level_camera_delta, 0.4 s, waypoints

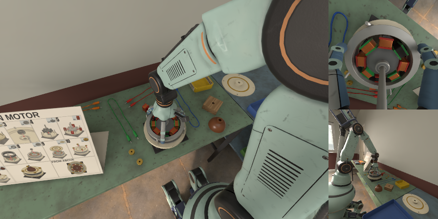R 3 535 304, 1 100 0, -91 0 -41, 142, tips 0 -91 142, 75 44 143, -76 44 142. Base. Head -25 55. Camera 623, 0 82 57, 100 0 0

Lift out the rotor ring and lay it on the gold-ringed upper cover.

R500463501500500501500t500554506i433460497m568459499 B500500500 E499500
